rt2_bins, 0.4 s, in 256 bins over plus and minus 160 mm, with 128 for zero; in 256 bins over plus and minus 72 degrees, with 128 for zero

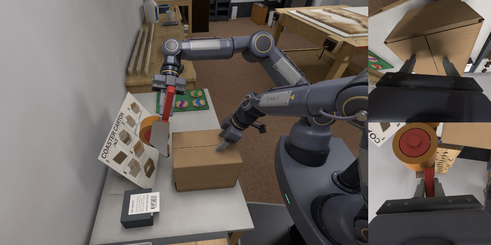R 622 -69 1208, 1 81 -59, -95 -17 -25, 22. L 421 -113 1028, 40 -7 -91, 17 98 0, 70. Base. Camera 507 392 1591, 9 -73 -68, -99 -10 -3

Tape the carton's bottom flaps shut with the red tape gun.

0 127 127 102 128 128 128 255 128 128 128 128 128 128 92 128 128 128
